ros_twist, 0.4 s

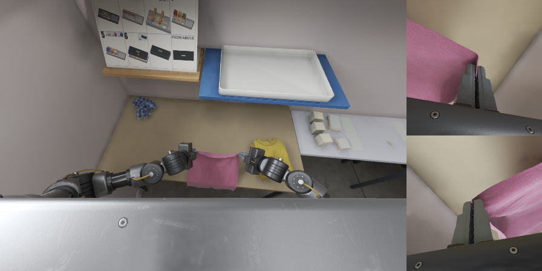R 417 -189 912, 60 37 -71, -80 21 -56, 2. L 435 50 913, 58 -27 -77, 80 2 60, 2. Base. Head 0 60. Camera 117 0 1620, 50 0 -87, 0 -100 0

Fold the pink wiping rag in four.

right_twist: {linear: {x: 0.085, y: -0.008, z: -0.016}, angular: {x: -0.08, y: 0.00, z: 0.00}}
right_gripper: {position: 0.005}
left_twist: {linear: {x: 0.085, y: -0.009, z: -0.013}, angular: {x: 0.09, y: -0.02, z: 0.05}}
left_gripper: {position: 0.000}
cmd_vel: {linear: {x: 0.000, y: 0.000}, angular: {z: 0.000}}
head: {pan: 0.00, tilt: 0.00}
